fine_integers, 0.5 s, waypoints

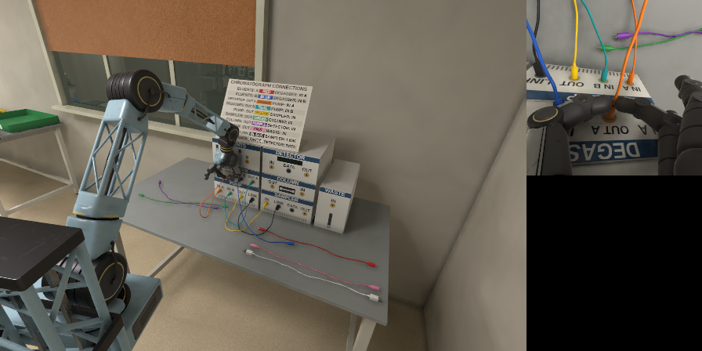R 799 -139 157, 22 10 -97, 12 98 13, 3, tips 0 -16 159, 30 95 176, 0 10 161, -30 94 177. Base. Camera -340 -492 774, 88 13 -45, 16 -99 4
79932,-13945,15708,2021,29187,1773,277,0,-1576,15862,3034,9458,17634,0,1031,16122,-3034,9443,17663,0,0,0

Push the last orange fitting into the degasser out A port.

80674,-14057,15782,1942,29166,1765,0,0,148,14777,3034,9502,17589,0,-1625,14193,-3034,9433,17672,-10,0,0
